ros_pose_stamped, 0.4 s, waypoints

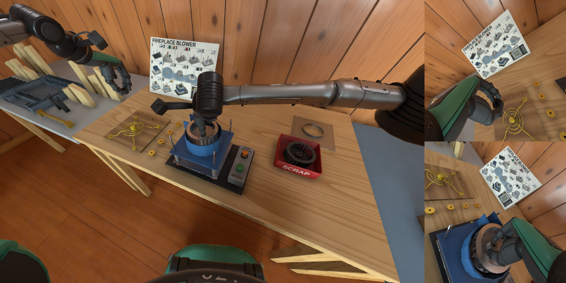R 480 65 145, 1 -1 -100, 97 23 1, 8, tips 15 30 124, 15 61 126, 7 45 63, -10 42 57, -22 42 52. L 585 352 230, 2 1 -100, -99 11 -2, 16, tips 16 -30 124, 24 -62 126, 6 -62 125, -10 -43 56, -22 -42 51. Base. Head 4 41. Camera 143 6 481, 65 5 -75, 7 -100 -1
right_pose: {position: {x: 0.4798, y: 0.0655, z: 0.1447}, orientation: {x: 0.622, y: 0.783, z: 0.002, w: 0.006}}
right_gripper: {position: 0.0077}
right_thumb: {thumb_x: 0.0151, thumb_y: 0.0303, thumb_z: 0.1245}
right_index: {index_x: 0.0154, index_y: 0.0612, index_z: 0.1256}
right_middle: {middle_x: 0.0070, middle_y: 0.0447, middle_z: 0.0635}
right_ring: {ring_x: -0.0100, ring_y: 0.0424, ring_z: 0.0568}
right_little: {little_x: -0.0218, little_y: 0.0417, little_z: 0.0516}
left_pose: {position: {x: 0.5854, y: 0.3524, z: 0.2298}, orientation: {x: -0.666, y: 0.746, z: -0.004, w: 0.009}}
left_gripper: {position: 0.0164}
left_thumb: {thumb_x: 0.0155, thumb_y: -0.0304, thumb_z: 0.1238}
left_index: {index_x: 0.0244, index_y: -0.0617, index_z: 0.1257}
left_middle: {middle_x: 0.0061, middle_y: -0.0619, middle_z: 0.1252}
left_ring: {ring_x: -0.0102, ring_y: -0.0427, ring_z: 0.0556}
left_little: {little_x: -0.0222, little_y: -0.0421, little_z: 0.0510}
base: {forward: 0.0000, left: 0.0000, turn_left: 0.000}
head: {pan: 0.070, tilt: 0.717}

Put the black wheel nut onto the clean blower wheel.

right_pose: {position: {x: 0.4802, y: 0.0656, z: 0.1220}, orientation: {x: 0.622, y: 0.783, z: 0.002, w: 0.006}}
right_gripper: {position: 0.0000}
right_thumb: {thumb_x: 0.0152, thumb_y: 0.0385, thumb_z: 0.1225}
right_index: {index_x: 0.0163, index_y: 0.0524, index_z: 0.1235}
right_middle: {middle_x: 0.0069, middle_y: 0.0447, middle_z: 0.0634}
right_ring: {ring_x: -0.0104, ring_y: 0.0418, ring_z: 0.0572}
right_little: {little_x: -0.0213, little_y: 0.0414, little_z: 0.0516}
left_pose: {position: {x: 0.5854, y: 0.3524, z: 0.2300}, orientation: {x: -0.666, y: 0.746, z: -0.004, w: 0.009}}
left_gripper: {position: 0.0016}
left_thumb: {thumb_x: 0.0174, thumb_y: -0.0476, thumb_z: 0.1185}
left_index: {index_x: 0.0221, index_y: -0.0507, index_z: 0.1222}
left_middle: {middle_x: 0.0061, middle_y: -0.0541, middle_z: 0.1222}
left_ring: {ring_x: -0.0105, ring_y: -0.0421, ring_z: 0.0560}
left_little: {little_x: -0.0218, little_y: -0.0422, little_z: 0.0511}
base: {forward: 0.0001, left: 0.0000, turn_left: 0.000}
